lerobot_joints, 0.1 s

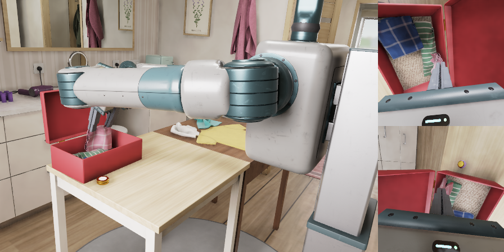R joints 81 12 -82 66 -118 74 141, 828 -32 139, 40 7 -91, -91 -6 -41, 2. L joints 83 16 -88 69 65 -70 -31, 826 55 140, 42 -7 -91, 91 5 41, 3. Torso joints 719. Base. Camera -161 769 534, 55 -78 -30, -80 -59 7
{"right_j1.pos": 80.8, "right_j2.pos": 12.4, "right_j3.pos": -82.4, "right_j4.pos": 66.0, "right_j5.pos": -117.5, "right_j6.pos": 73.9, "right_j7.pos": 140.9, "right_grip.pos": 1, "left_j1.pos": 83.2, "left_j2.pos": 15.7, "left_j3.pos": -87.6, "left_j4.pos": 69.4, "left_j5.pos": 65.4, "left_j6.pos": -70.4, "left_j7.pos": -30.8, "left_grip.pos": 2, "t1.pos": 719.2, "forward.pos": 0.0, "left.pos": 0.0, "turn_left.pos": 0.0}

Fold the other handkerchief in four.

{"right_j1.pos": 80.0, "right_j2.pos": 13.2, "right_j3.pos": -82.6, "right_j4.pos": 68.1, "right_j5.pos": -117.3, "right_j6.pos": 74.9, "right_j7.pos": 142.1, "right_grip.pos": 0, "left_j1.pos": 82.5, "left_j2.pos": 16.2, "left_j3.pos": -87.6, "left_j4.pos": 71.0, "left_j5.pos": 66.0, "left_j6.pos": -71.2, "left_j7.pos": -30.0, "left_grip.pos": 0, "t1.pos": 719.3, "forward.pos": -0.1, "left.pos": 0.0, "turn_left.pos": 0.0}
